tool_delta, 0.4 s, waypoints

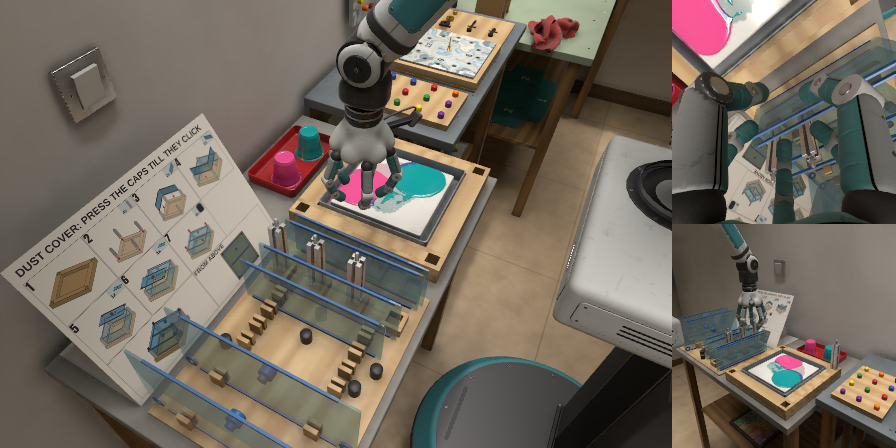R 43 594 638, 0 100 1, -47 0 -88, 56, tips 0 -36 146, 34 -11 146, 21 29 147, -21 29 147, -34 -11 147. Base. Camera 777, 0 73 68, 100 0 0

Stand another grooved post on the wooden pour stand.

R540589504499500500501t500501500i500500500m500500500r500500500l501500500 B500500500
